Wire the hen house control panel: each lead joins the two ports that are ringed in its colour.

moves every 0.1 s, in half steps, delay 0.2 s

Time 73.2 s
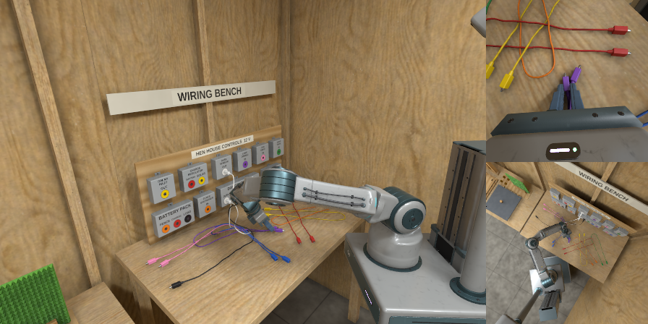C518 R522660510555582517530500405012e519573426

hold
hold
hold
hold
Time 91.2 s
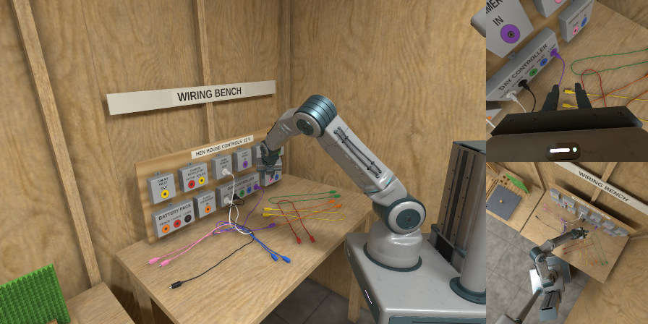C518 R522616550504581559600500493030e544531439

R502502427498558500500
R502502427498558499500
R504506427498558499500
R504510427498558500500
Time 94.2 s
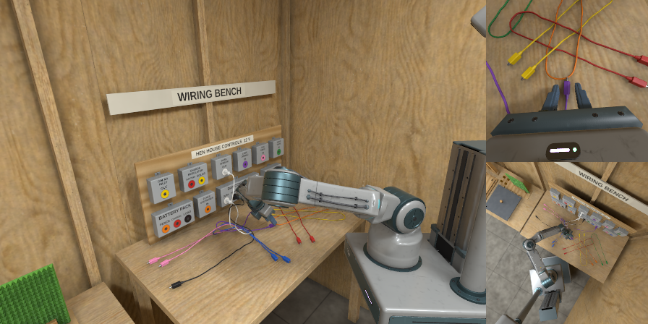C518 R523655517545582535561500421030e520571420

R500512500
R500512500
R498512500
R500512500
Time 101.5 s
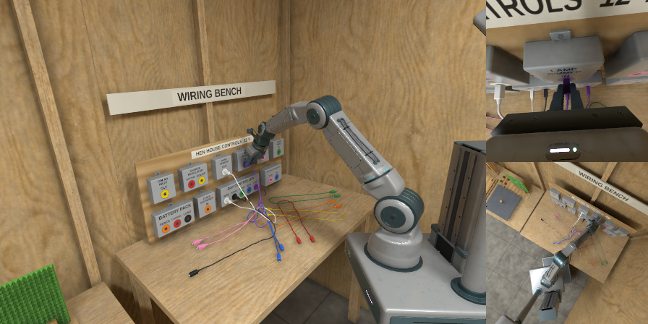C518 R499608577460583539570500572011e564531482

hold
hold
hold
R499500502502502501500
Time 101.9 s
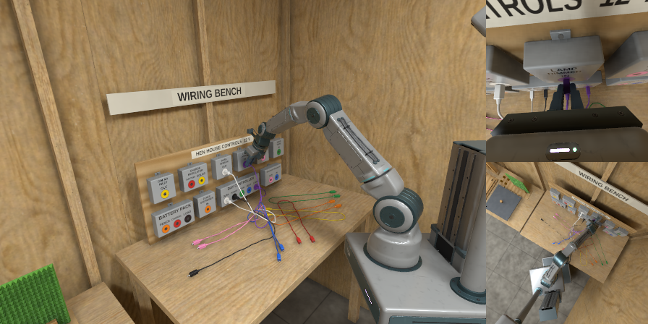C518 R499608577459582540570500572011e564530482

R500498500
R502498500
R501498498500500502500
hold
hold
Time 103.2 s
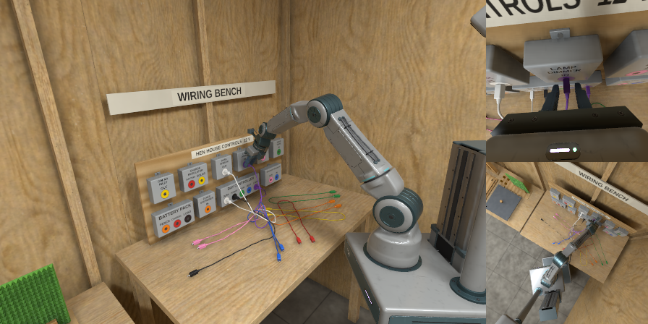C518 R499608577459582540570500571030e565529481

R546452445500492500500
R544474429500472500500
R534504423500454500500
R524524424500442498500
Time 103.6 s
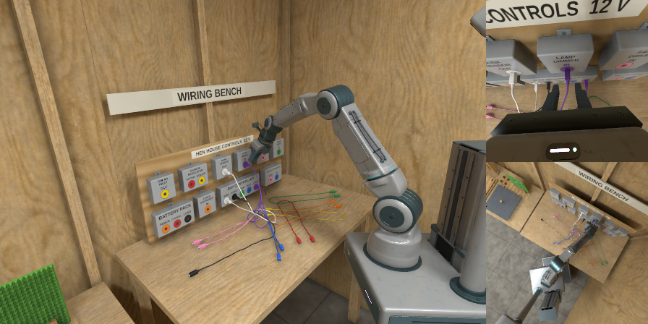C518 R506599569457581539567500574030e571522475

R518530423500440498500
R516528424500438500500
R516530426498438500500
R517530428500440500500
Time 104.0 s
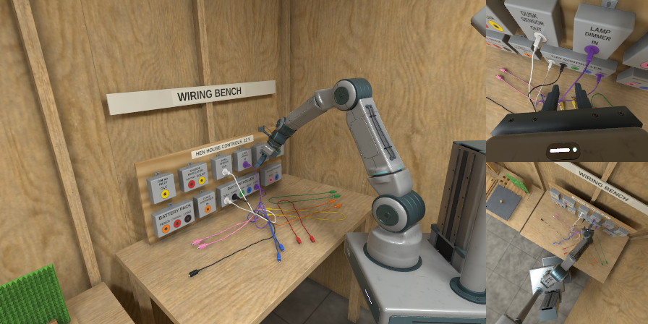C518 R511604551445582517529500596030e586516475

R516530426500440498500
R516530424500440498500
R516530426500438500500
R518532425500440500500
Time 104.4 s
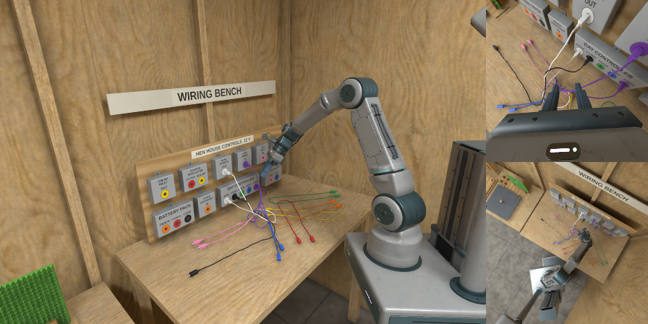C518 R514609537443582493487500599030e591516478

R519530427500440498500
R516530426500440498500
R516530426500440498500
R516530426500440500500
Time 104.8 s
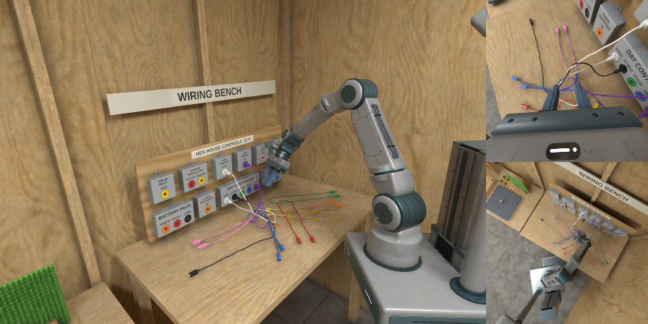C518 R518614524449582473453500588030e591517480

R516528426500440500500
R516530426500440500500
R518530425500440498500
R518530425500440498500
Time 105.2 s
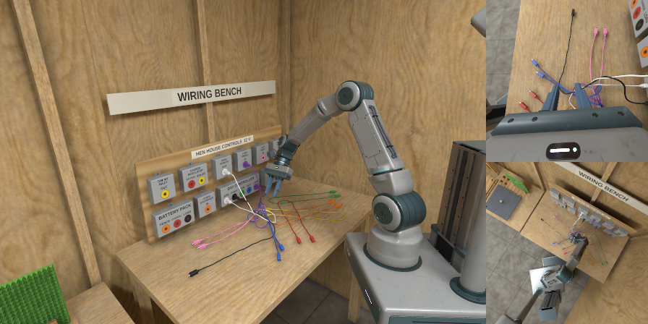C518 R521621507467582453418499557030e589519483

R517528428500440498500
R516528426500440500500
R516532426500440500500
R516544426500440500500
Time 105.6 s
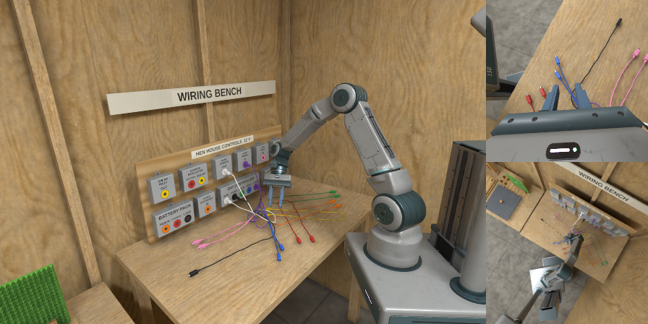C518 R525626494486582444403500523030e586521484

R514558433500444500500
R511574448500458500500
R508582465500472500500
R504572483
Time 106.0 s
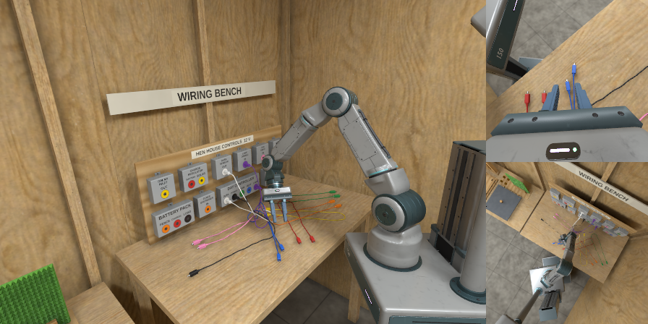C518 R528638479511582444402499481030e577526486

R500552494502494500500
R502526500
hold
R500500502500502500500
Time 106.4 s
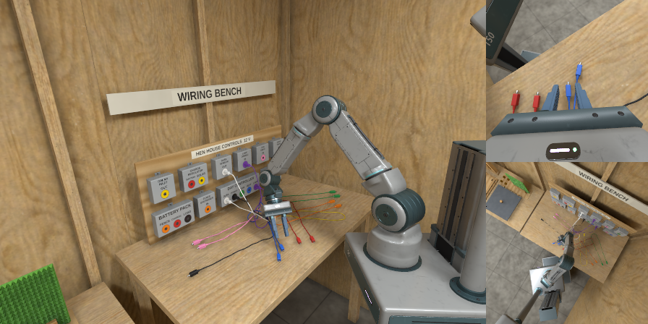C518 R529649476515582445403500474030e571532490

hold
hold
R500502500
R498506500
R496510501500502500500
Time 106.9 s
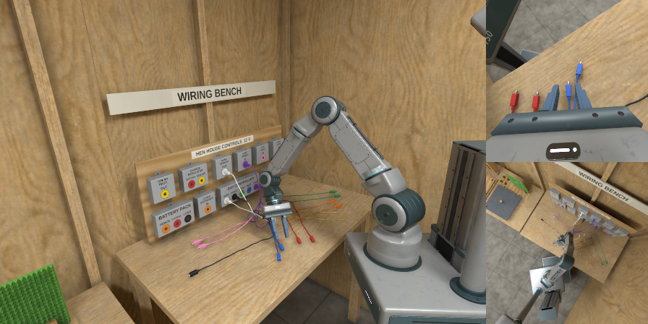C518 R529650476514582445403500475030e572532490

R496510501
R496510499500502500500
R496510499
R496512499500502500500
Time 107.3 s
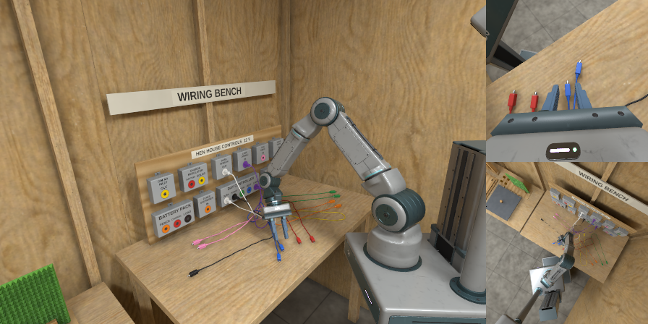C518 R528651476514582444403500476030e571533491

R496510501
R496510501500502500500
R496510501
R498512499500502500500
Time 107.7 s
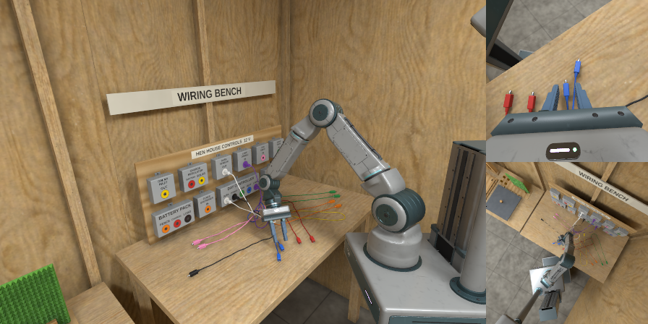C518 R527653476513582444403500477030e570534492

R498512499
R498510499500502500500
R498510500
R498510500
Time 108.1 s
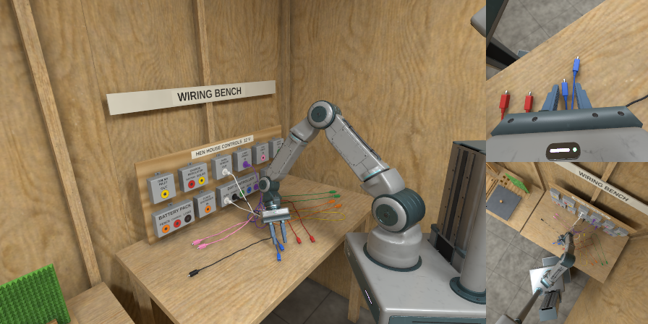C518 R527656476513582444402500478030e569536493

R500512500
R500512500
R500512500e490506501
R500510500
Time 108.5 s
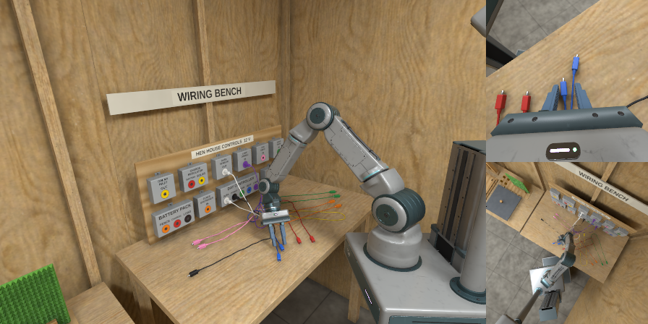C518 R527658476512582444402500478030e568538494

R500508500
R500506500
R500506500
R500506500
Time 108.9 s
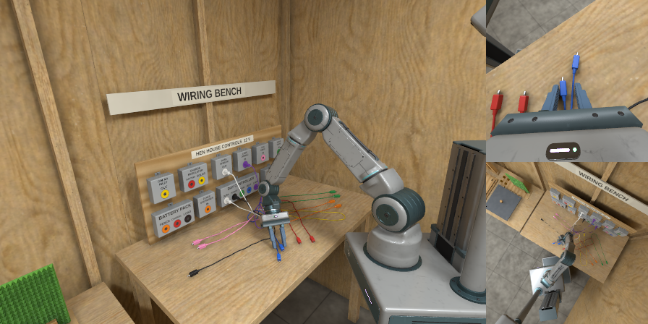C518 R527660476512582444402500478030e566539494

R500500500
hold
hold
hold
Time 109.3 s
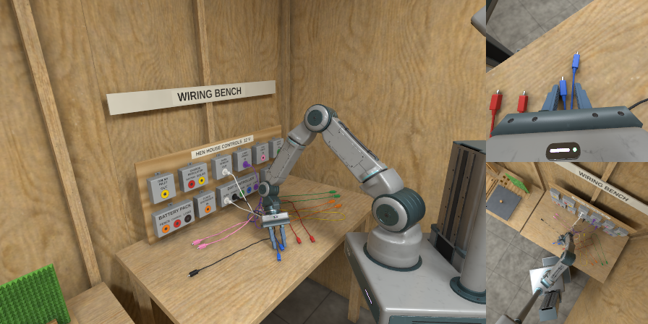C518 R526660476513582444402500478030e566539494

hold
hold
R502496500
R502492500500500500469
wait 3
R498502500500500500500
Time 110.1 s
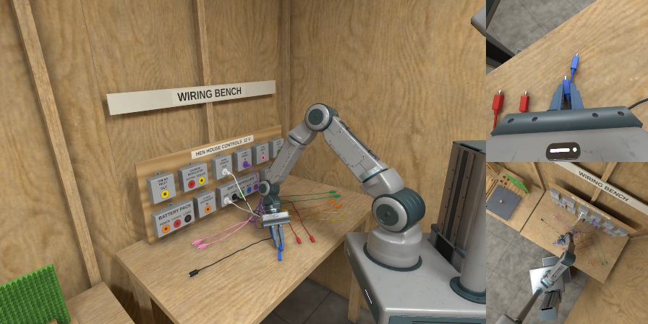C518 R527659476513582444402500478013e567538494

hold
hold
hold
hold
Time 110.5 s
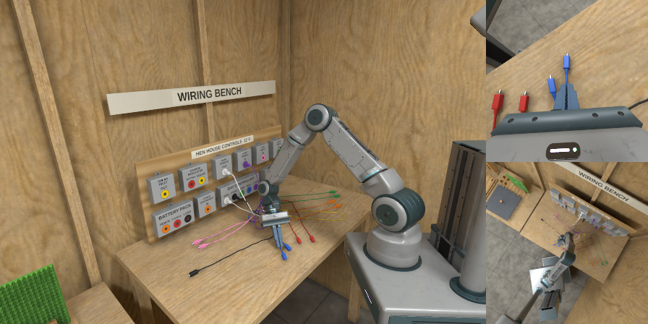C518 R527659476513582444403500477002e567538494

hold
hold
R500500500500500500528
hold
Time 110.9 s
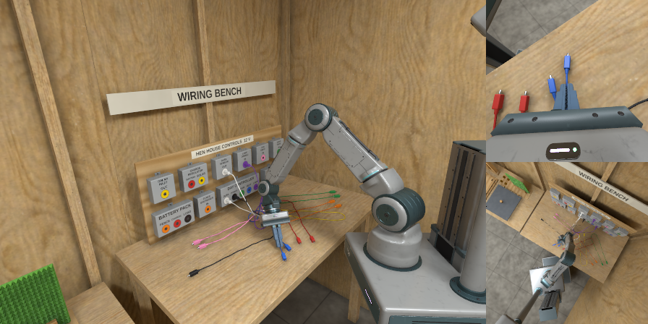C518 R527659476513582444403500478002e567538494

hold
hold
hold
R499490504
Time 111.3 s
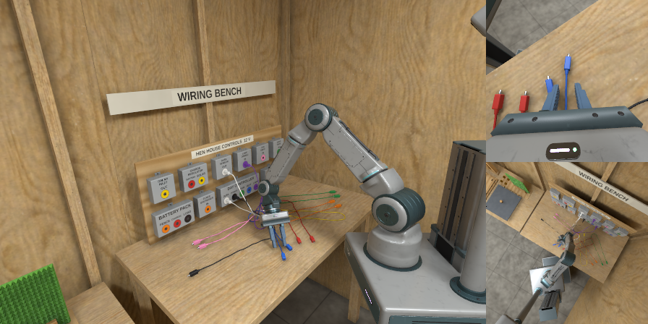C518 R527659476513582444403500478030e567538494

R499474511
R500462498500504500500
R504460474500508500500
R508468449500510500500
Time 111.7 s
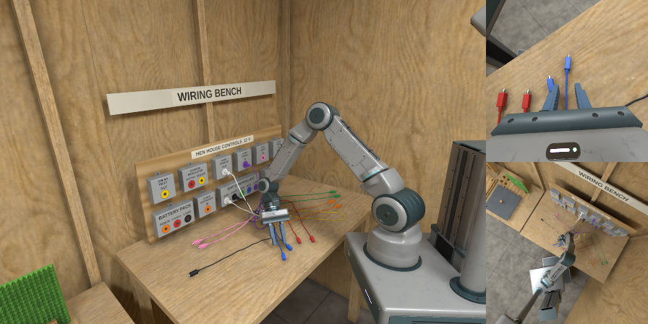C518 R526656477513582444402500478030e567537493

R510480434500512502500
R509490438500510500500
R507494453500508500500
R504496474
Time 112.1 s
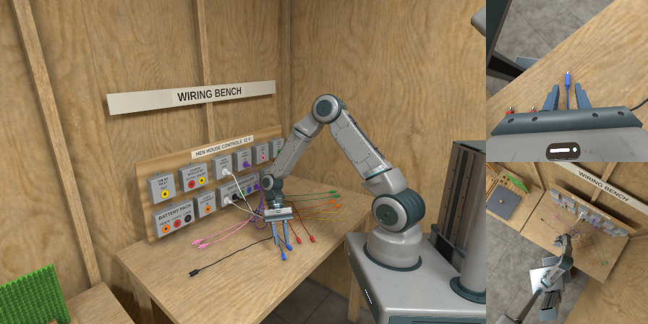C518 R528650467508582443401500485030e571530488

hold
hold
hold
hold
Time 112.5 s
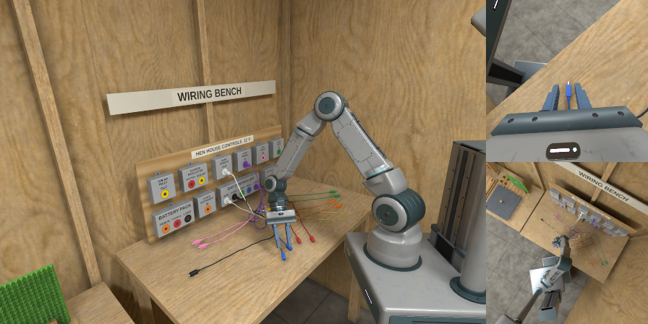C518 R529650462507582443401500488030e572528485

R500504500500502500500
R498508500500504500500
R498512500500504500500
R498512500500504500500
R500510500500504500500
R500510500500504500500
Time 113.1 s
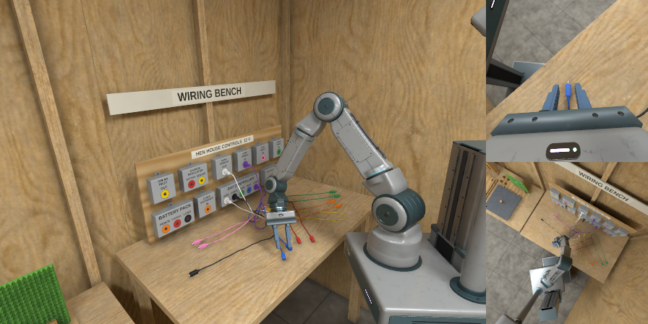C518 R528651462506582443401500490030e572529487

R500510502500504500500
R499512502500504500500
R498510500500504500500
R498510500500504500500
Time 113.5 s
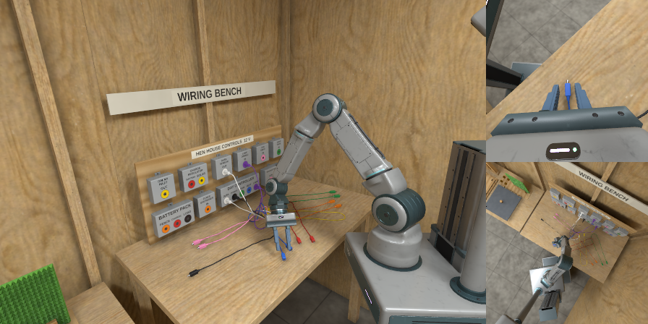C518 R528653463504582443400500493030e571530488

R498510500500504500500
R499512502500504500500
R500512500
R500510500
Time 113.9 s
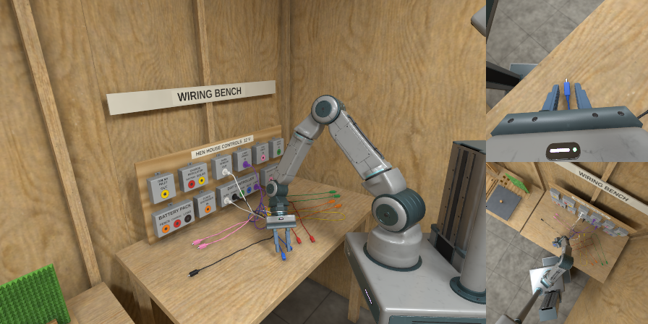C518 R528655463503582443400500495030e571531489

R500510500
R500512500
R500512500
R500510500
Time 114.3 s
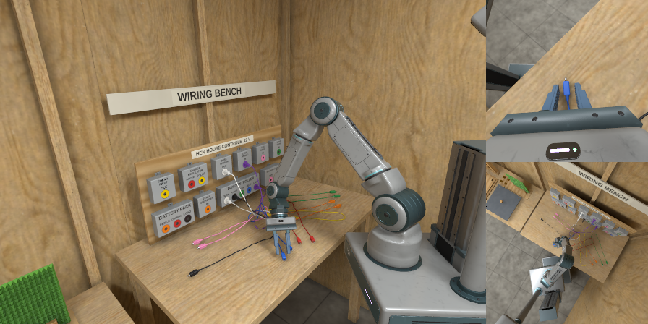C518 R528658463502582443400500496030e570533491

R500508500
R500508500
R500506498
R500506498
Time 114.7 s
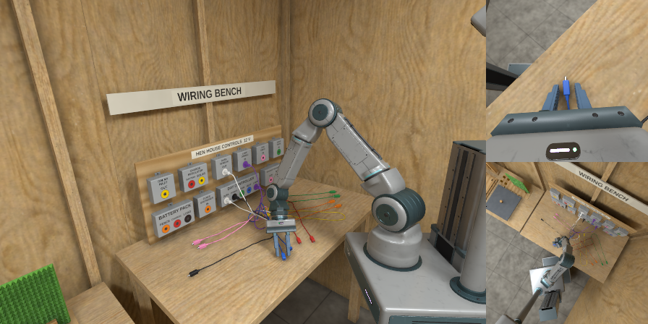C518 R528660463502582443400500496030e569534492

R500500500
hold
hold
hold
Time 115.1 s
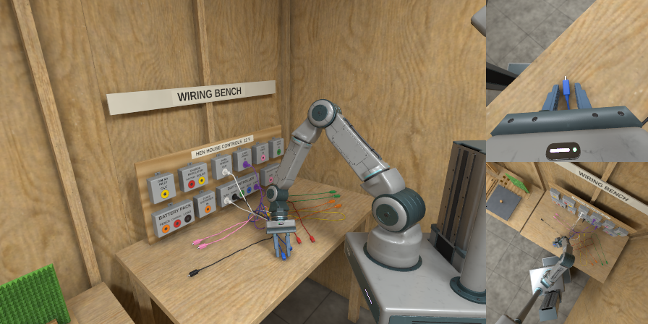C518 R528660463502582443400500496030e569534492

hold
hold
R500500498500500500470
hold
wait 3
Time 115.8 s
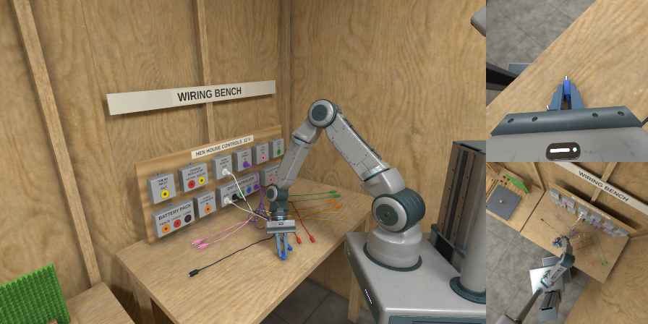C518 R528660463502582443400500496012e569534492

hold
R502480500
R502456500
R501426504500502500500
R500408508500504500500
R501394518500508500500
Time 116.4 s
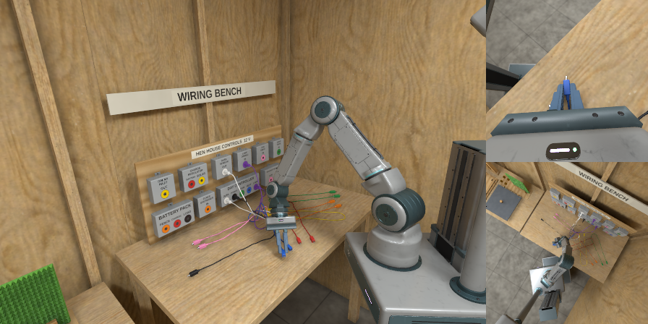C518 R528652463502582443400500496011e573529488

R502388526500512500500
R503388534498514500500
R503388536498516500500
R502388541498518500500
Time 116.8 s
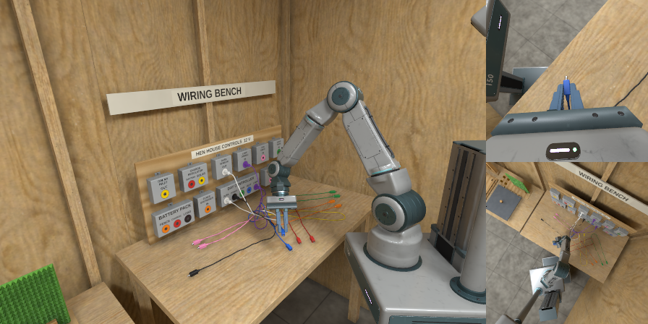C518 R528631468497582443400500504011e584517476

R503390545500522498500
R503394553500528500500
R505400561500534500500
R506414573498544500500
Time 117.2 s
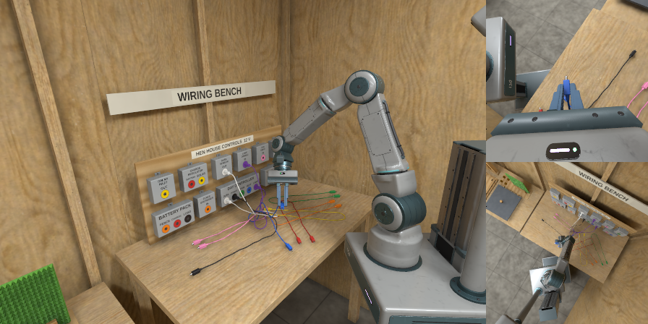C518 R529611475491582444401500516011e591512468

R504430581498552500500
R506454587498558500500
R505472585500560500500
R505490583500560500500
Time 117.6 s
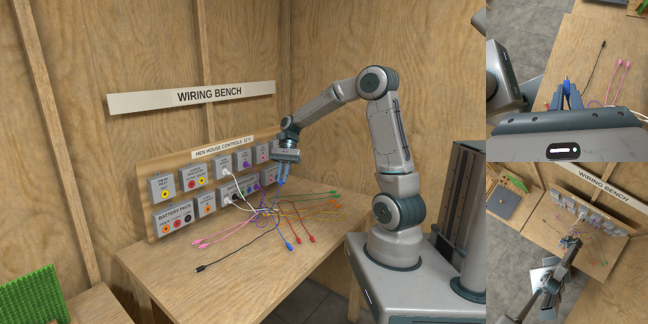C518 R530594492471582450414500551011e599508461

R504498581500560500500
R506502581500560500500
R506502581502560500500
R506504579502560500500
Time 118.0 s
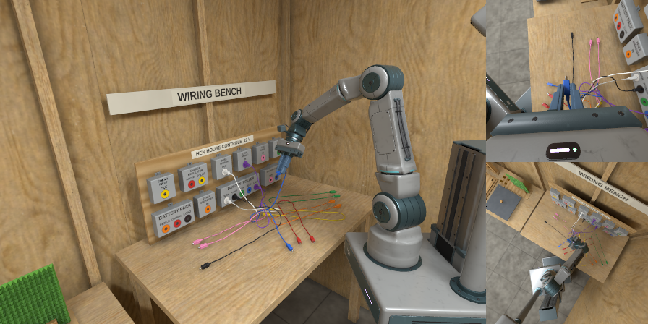C518 R530593507455582464438500578011e600508461

R504504580500560502500
R506502581500560502500
R506502581500560500500
R504502581500560500500
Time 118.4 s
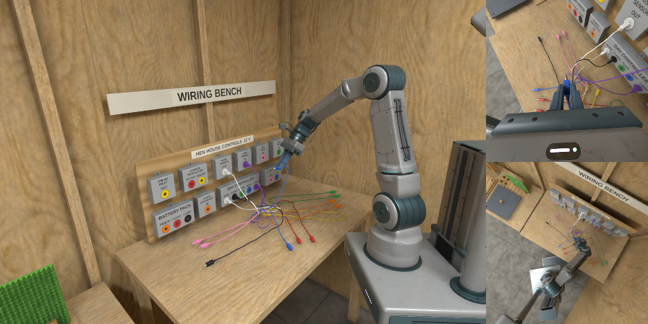C518 R531594525443582488480500598011e601508461

R504502580500558500500
R504502581502558500500
R505504585502560500500
R506510597502558500500
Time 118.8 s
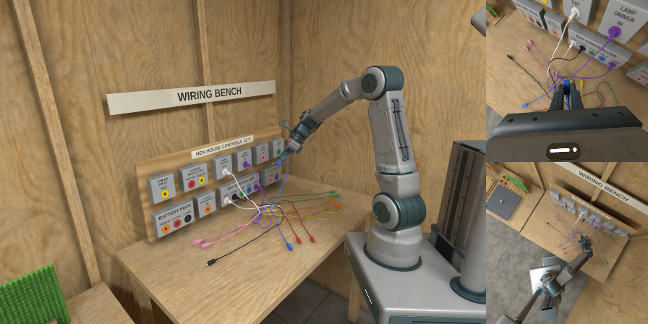C518 R532594541444582512521501598011e600508463

R507518610500554500500
R507526616500546500500
R507532616500538500500
R508540612502528500500
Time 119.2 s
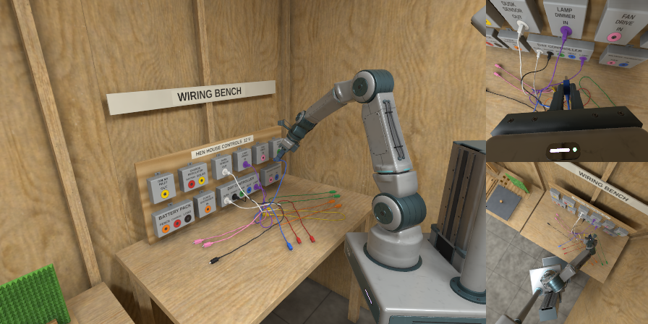C518 R533598563452582531555500583011e595512471

R508550605502522501500
R504570581500516502500
R504588557500510500500
R501602527
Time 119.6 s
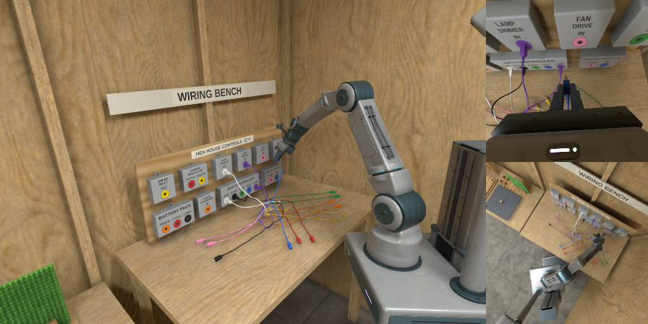C518 R535608583458582539569501573011e588521486

R496604507502502500500
R480594486
R460578471
R442552459
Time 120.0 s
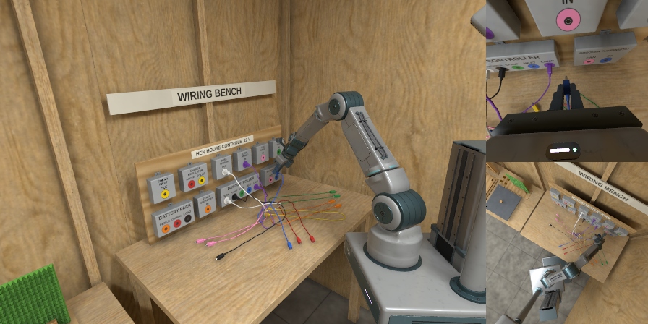C518 R533628586459582540570500571011e587529496

R432532451
R427518448
R428518452
R433526472
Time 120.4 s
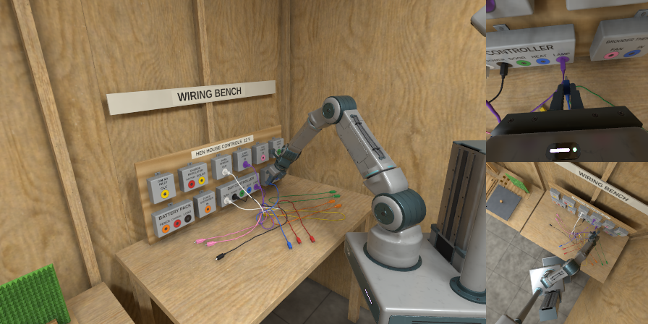C518 R521636577459582540570500571011e580531495

R442538490
R457542509
R472534513
R488518511
